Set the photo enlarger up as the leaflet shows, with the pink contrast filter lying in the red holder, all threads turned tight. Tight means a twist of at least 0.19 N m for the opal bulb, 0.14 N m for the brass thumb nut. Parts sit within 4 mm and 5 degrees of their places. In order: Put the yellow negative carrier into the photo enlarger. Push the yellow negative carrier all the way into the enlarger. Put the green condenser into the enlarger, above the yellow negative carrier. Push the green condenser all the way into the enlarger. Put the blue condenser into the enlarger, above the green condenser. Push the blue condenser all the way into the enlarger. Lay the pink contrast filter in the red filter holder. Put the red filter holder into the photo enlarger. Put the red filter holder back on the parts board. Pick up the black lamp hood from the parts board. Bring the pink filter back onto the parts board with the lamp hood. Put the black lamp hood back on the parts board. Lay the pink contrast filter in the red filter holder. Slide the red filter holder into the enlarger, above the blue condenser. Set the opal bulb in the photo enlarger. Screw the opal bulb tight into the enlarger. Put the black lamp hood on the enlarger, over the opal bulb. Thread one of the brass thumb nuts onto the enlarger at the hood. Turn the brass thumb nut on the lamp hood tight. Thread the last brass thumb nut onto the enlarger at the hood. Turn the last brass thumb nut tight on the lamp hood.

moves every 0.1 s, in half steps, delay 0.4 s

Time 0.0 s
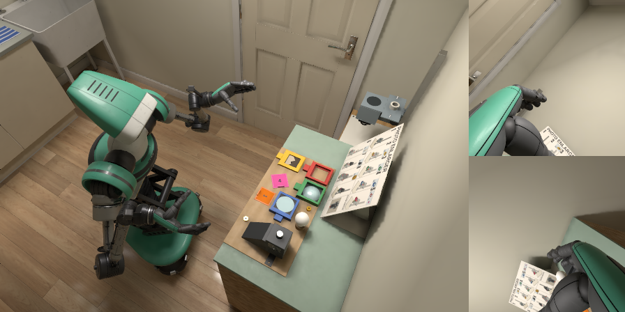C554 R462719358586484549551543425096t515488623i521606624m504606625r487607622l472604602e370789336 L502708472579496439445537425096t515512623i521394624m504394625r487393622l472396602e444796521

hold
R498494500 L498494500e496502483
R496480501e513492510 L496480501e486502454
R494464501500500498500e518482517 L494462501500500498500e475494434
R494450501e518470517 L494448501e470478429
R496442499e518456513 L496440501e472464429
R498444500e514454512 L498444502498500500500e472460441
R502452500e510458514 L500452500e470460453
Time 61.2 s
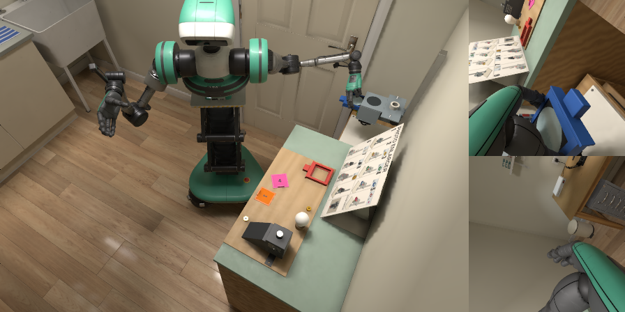C554 R392688430564484425436543436096t515488623i521606624m504606625r487607622l472604602e369765510 L650791550538590477549502587092t519505625i523396625m507401626r490458556l478458551e566756582

hold
L502500500t501471502i500513503m500515500
Lt500491501i500504501m500505500
L500500500502500498500t499501500i501500500m500499500
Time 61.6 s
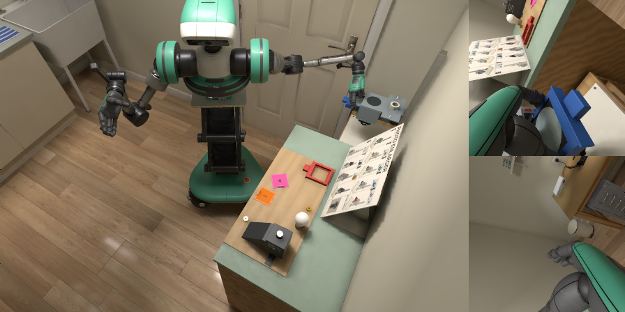C554 R392688430564484425436543436096t515488623i521606624m504606625r487607622l472604602e369765510 L652791549538589476550502587091t519505625i523396625m506401626r490458556l478458551e568755581

Lt499501500i500499500m500499500
L502498502t499501500m500498500
L502490502500498500500t500501500m500498500
L500478502m500497500
L492468515
L481470536t499502499m500497500r500501502l500501501
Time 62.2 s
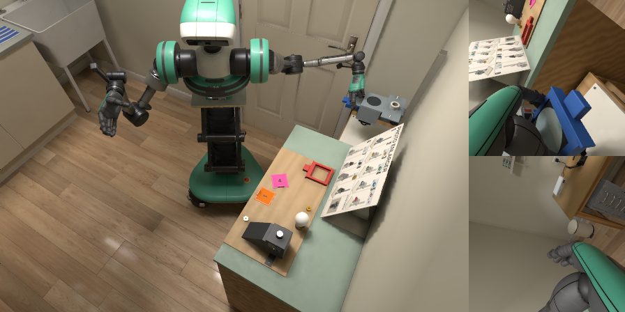C554 R392688430564484425436543436096t515488623i521606624m504606625r487607622l472604602e369765510 L652791549538589477550501587096t519508624i523394624m506399626r490458556l478458551e568755581

L467486562500500498500t498502499r500501504
L456504585t497503499i501500500l501502505
L452514592501500496500r500501506l500501504
L455518587l500501503
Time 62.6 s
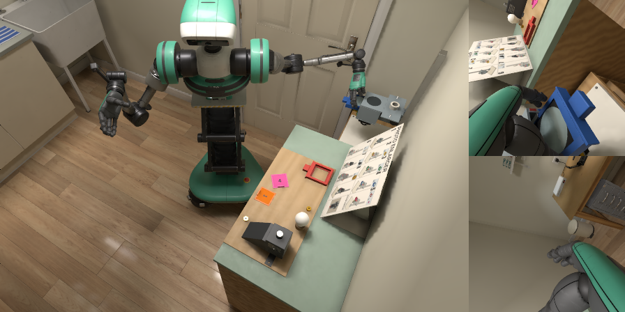C554 R392688430564484425436543436096t515488623i521606624m504606625r487607622l472604602e369765510 L651787552538589477549501587096t519509624i523394624m507396626r490458556l478458551e566754583

L467530562t499500500m500499499r500501505l500500502
L483542536502500500500r500500502
L503542507r500500502l501500502
L521530491
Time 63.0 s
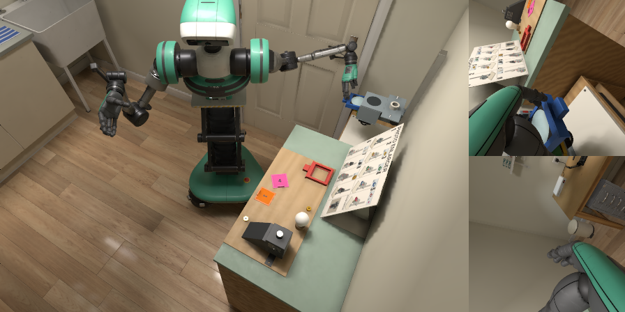C554 R392688430564484425436543436096t515488623i521606624m504606625r487607622l472604602e369765510 L643787568540588477549500587096t516512623i524394624m507394626r490459562l478460555e557755590

L535512479l500500502
L544500474l500500502
L551494471m497500501
L548494473
